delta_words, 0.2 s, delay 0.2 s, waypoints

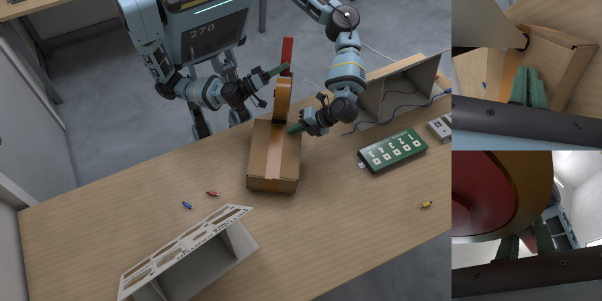R 159 917 890, 89 -39 26, 10 70 70, 22. L 182 1079 730, -71 69 12, 68 72 -11, 4. Base. Camera 1958, -4 85 52, 100 5 0

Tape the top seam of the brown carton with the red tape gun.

R right 10 down 32 away 61 tipnear 6 tipleft 1 close 22 L right 5 down 9 near 1 ccw 1 tipright 1 open 4 B501499500
